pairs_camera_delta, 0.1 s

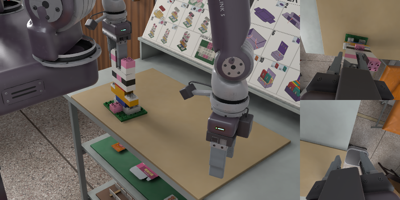R 145 123 746, 0 87 50, -44 45 -78, 60. L -100 -129 1154, 1 87 50, 53 42 -74, 47. Base. Camera 639, -1 -87 -50

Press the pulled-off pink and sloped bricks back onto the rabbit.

R: position x=+0 y=+0 z=+0 | L: position x=-1 y=-15 z=-9 | base forward=+0 left=+0 turn_left=+0.0
